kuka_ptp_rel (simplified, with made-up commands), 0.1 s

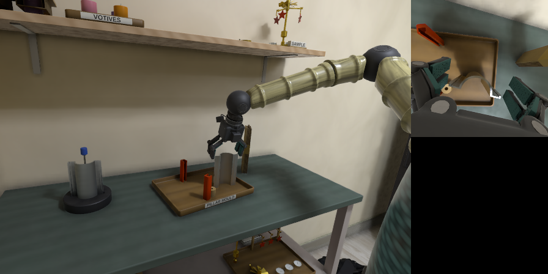R joints 139 52 37 116 91 65 81, 722 -351 140, 30 -16 -94, -45 -89 1, 112. Torso joints 632. Base. Camera 205 369 453, 63 -73 -27, -74 -67 5

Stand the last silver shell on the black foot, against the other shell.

GRIP(87.9)
